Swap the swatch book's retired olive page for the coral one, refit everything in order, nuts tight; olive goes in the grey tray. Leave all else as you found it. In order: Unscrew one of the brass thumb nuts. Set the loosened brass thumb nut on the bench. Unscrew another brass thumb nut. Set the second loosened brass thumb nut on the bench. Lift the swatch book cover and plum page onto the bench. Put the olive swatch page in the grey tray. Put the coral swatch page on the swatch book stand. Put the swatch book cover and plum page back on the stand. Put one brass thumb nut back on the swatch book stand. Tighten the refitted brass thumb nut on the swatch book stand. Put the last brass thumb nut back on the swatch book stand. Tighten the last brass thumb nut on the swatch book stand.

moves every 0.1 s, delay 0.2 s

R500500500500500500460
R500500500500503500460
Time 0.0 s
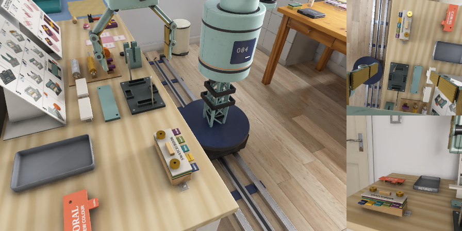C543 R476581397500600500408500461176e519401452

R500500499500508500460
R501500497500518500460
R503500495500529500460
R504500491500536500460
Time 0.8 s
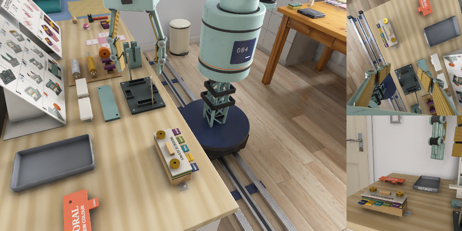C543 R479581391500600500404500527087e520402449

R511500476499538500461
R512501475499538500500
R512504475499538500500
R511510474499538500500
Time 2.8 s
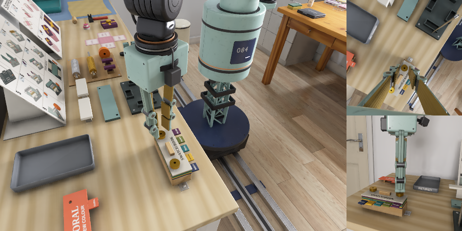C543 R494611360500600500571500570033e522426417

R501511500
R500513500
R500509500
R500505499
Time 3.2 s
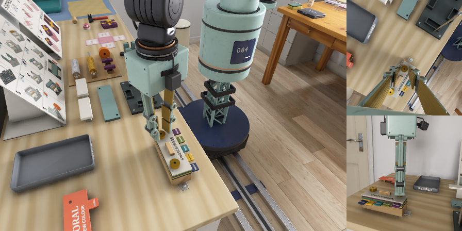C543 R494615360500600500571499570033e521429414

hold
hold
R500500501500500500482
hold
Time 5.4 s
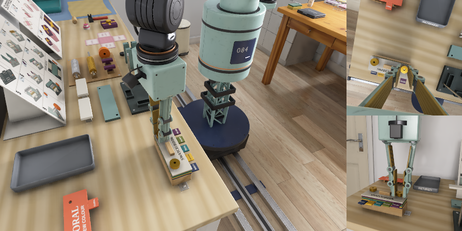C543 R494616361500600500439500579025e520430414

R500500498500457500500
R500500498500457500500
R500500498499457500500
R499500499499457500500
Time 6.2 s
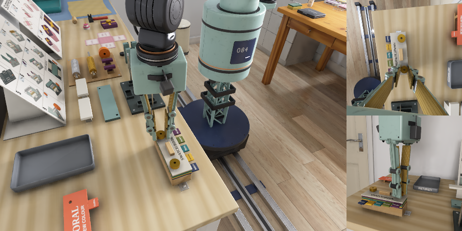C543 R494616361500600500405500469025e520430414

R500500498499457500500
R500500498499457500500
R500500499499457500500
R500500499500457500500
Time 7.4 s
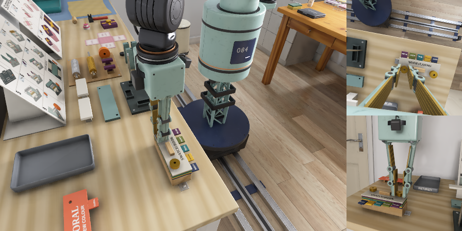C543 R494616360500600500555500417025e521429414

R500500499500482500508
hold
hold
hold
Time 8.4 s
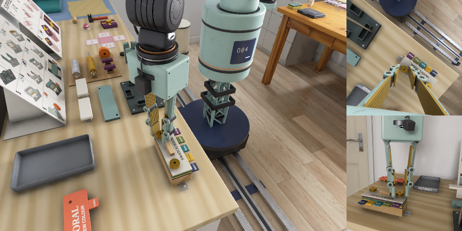C543 R494616360500600500576500435033e521429414

R500497500500538500500
R500501500500542500500
R500500500500543500500
R500500500500543500500
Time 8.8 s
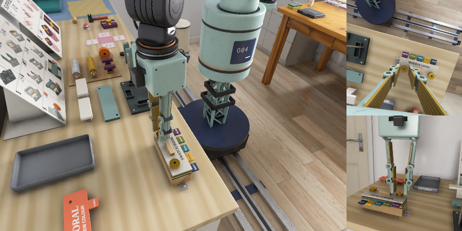C543 R494614360500600500535500406033e521428415

R500500500500542500500
R500500500500542500500
R500500500500543500500
R500500500500543500500
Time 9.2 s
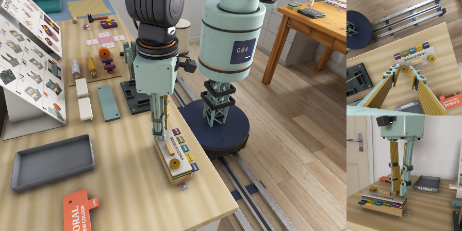C543 R494614360500600500474500403033e521428415

R500500500500543500500
R500500500500542500500
R500500500500542500500
R500500500500542500500
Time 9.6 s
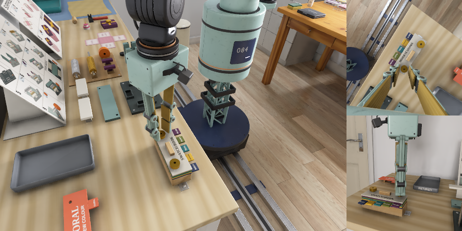C543 R494614360500600500423500437033e521428415

R500500500500543500500
R500500500500543500500
R500500500500542500500
R500500500500542500500
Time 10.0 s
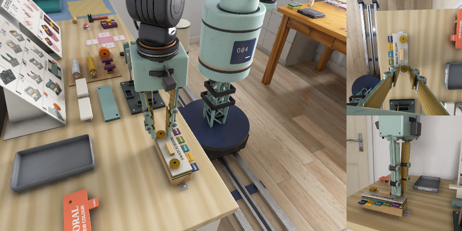C543 R494614361499600500400499494033e521428415

R500500500500543500500
R500500500500543500500
R500500500500542500500
R500500500499542500500
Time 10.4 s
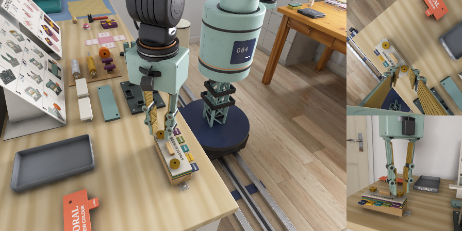C543 R494614361500600500415499553033e521428415

R500500500499543500500
R500500500500543500500
R500500500500543499500
R500500500500543500500
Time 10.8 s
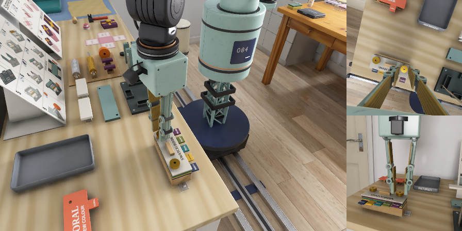C543 R494614361500600500461500592033e521428415

R500500500500543500500
R500500499500542500500
R500500500500542500500
R500500500500543500500
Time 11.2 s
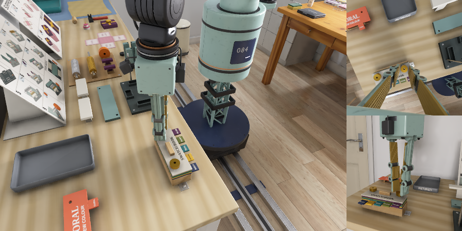C543 R494614360500600500522500598033e521428415

R500500500500543500500
R500500500500543500500
R500500500500542500500
R500500500500543500500
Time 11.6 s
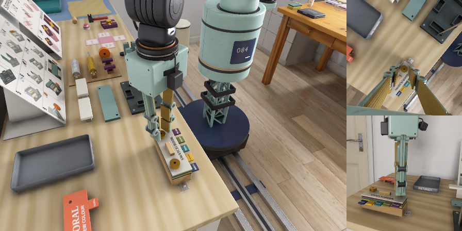C543 R494614361500600500574500567033e521428415

R500502500500539500500
R500506500500530500500
R500508500500519500500
R500506500500509500500
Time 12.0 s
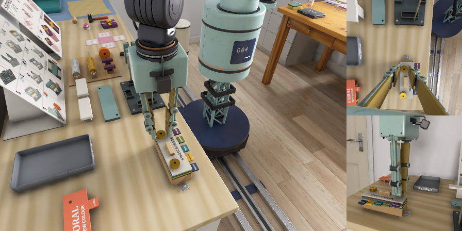C543 R494615361500600500598500519033e521429415

hold
R500500500
R500500500500499500483
hold
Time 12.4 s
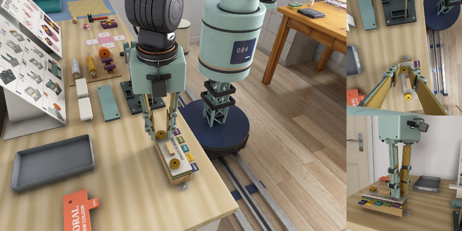C543 R494616361500600500599500510033e520430414

hold
hold
hold
hold
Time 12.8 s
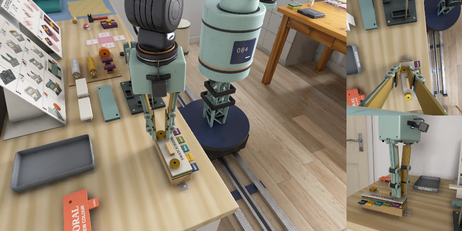C543 R494616361500600500599500511025e520430414

R500500500500492500500
R500500500500476500500
R500500500500463500500
R500500500500458500500
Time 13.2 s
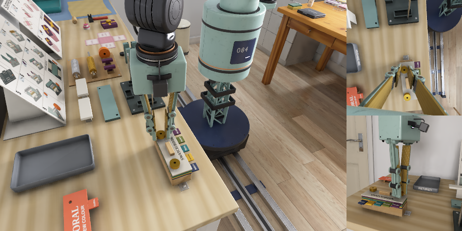C543 R494616361500600500597500526025e520430414

R500500500500457500500
R500500500500458500500
R500500500500458500500
R500500500500458500500
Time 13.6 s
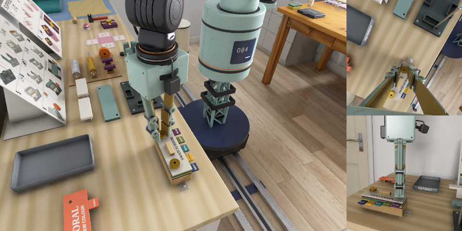C543 R494616361500600500564500577025e520430414

R500500500500457500500
R500500500500457500500
R500500500500457500500
R500500500500458500500
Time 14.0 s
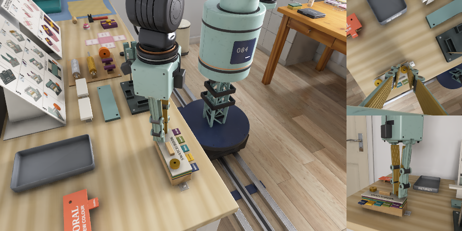C543 R494616361500600500508500600025e521429414

R500500500500458500500
R500500500500458500500
R500500500500457500500
R500500500500457500500
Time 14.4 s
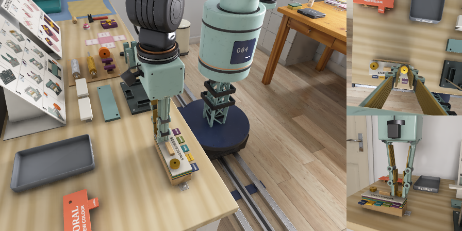C543 R494616361500600500449500586025e521429414

R500500500500457500500
R500500500500458500500
R500500500500458500500
R500500500500457500500
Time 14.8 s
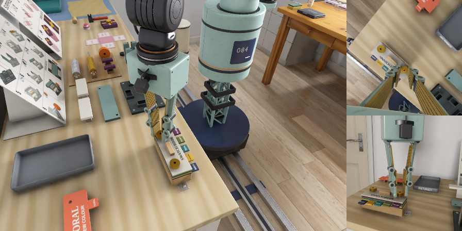C543 R494616361500600500409500541025e520429414

R500500500500457500500
R500500500500457500500
R500500500500457500500
R500500500500458500500
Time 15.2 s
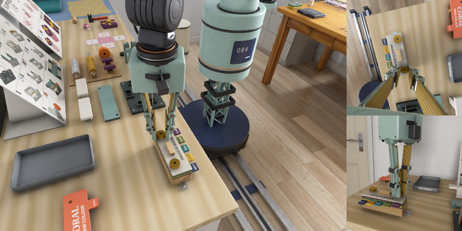C543 R494616361500600500402500480025e520429414

R500500500500458500500
R500500500500458500500
R500500500500457500500
R500500500500457500500
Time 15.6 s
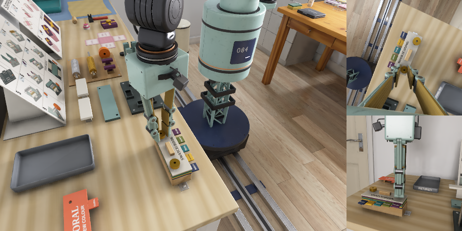C543 R494616361500600500431500428025e520429414

R500500500500458500500
R500500500500457500500
R500500500500457500500
R500500500500457500500
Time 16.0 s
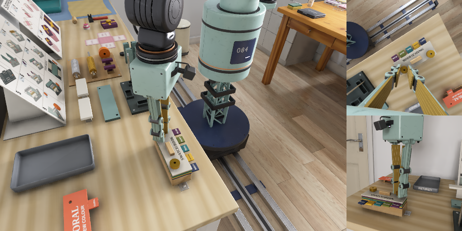C543 R494616361500600500486500401025e520429414

R500500500500458500500
R500500500500458500500
R500500500500457500500
R500500500500458500510
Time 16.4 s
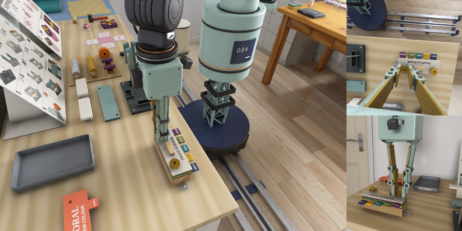C543 R494616361500600500546500411025e520429414

R500500500500470500508
R500500500500486500500
hold
hold
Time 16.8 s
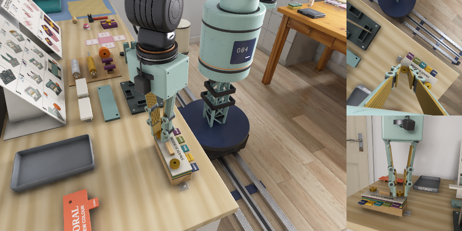C543 R494616361500600500579500438033e520429414

hold
R500496500500509500500
R500492500500518500500
R500493500500530500500
R500497500500538500500
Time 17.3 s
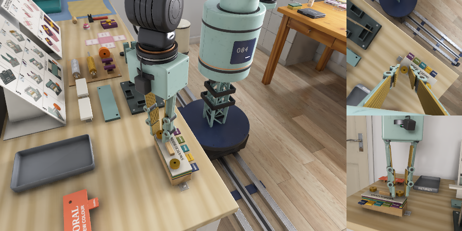C543 R494615361500600500574500432033e521428415

R500500500500542500500
R500500500500543500500
R500500499500543500500
R500500499500543500500
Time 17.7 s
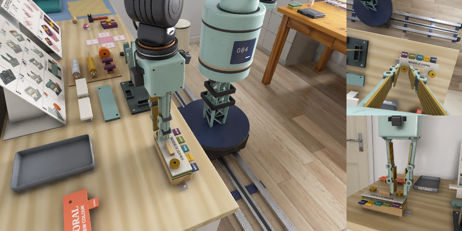C543 R494613361500600500528500404033e521428415

R500500500500542500500
R500500500500542500500
R500500500500542500500
R500500500500543500500
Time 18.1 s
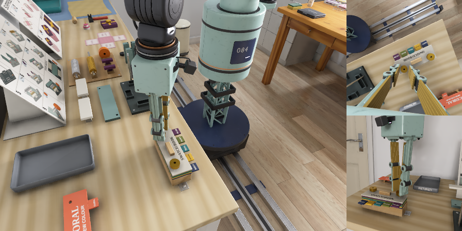C543 R494614360500600500468500405033e521428415

R500500500500543500500
R500500500500543500500
R500500500500543500500
R500500500500543500500
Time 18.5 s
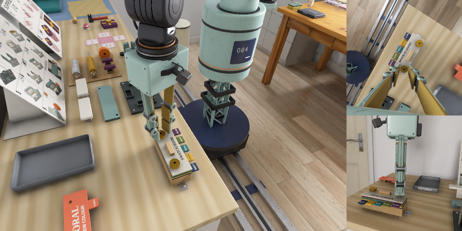C543 R494614360500600500419500442033e521428415

R500500500500543500500
R500500501500542500500
R500500500500542500500
R500500500500543500500
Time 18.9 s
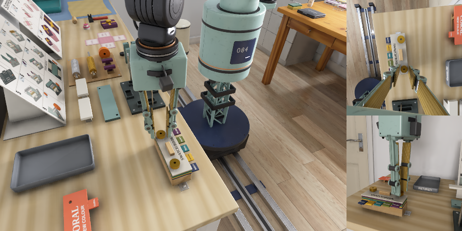C543 R494613360500600500400500500033e521428415

R501500500500543500500
R500500500500543500500
R500500500500542500500
R500500500500542499500
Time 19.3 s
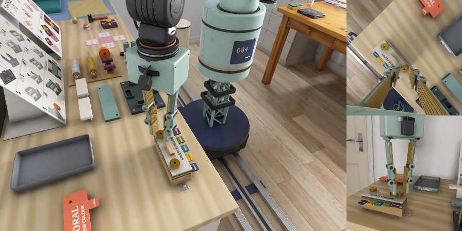C543 R494614361500600500419500558033e521428415

R500500500500542500500
R500500500500543500500
R500500500500543500500
R500500500500543500500
